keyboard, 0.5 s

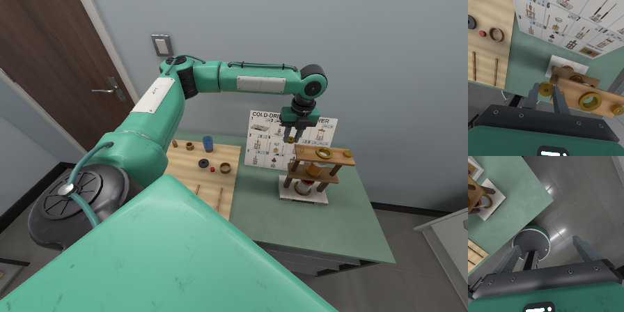R 512 325 68, 0 100 0, 78 0 -62, 110. L 209 408 437, 0 100 -1, 100 0 -2, 29. Base. Head 38 49. Camera 1473, 0 76 65, 100 0 0

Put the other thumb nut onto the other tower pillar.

R> d1 s1 L> d39 r10 s11 q7 x5
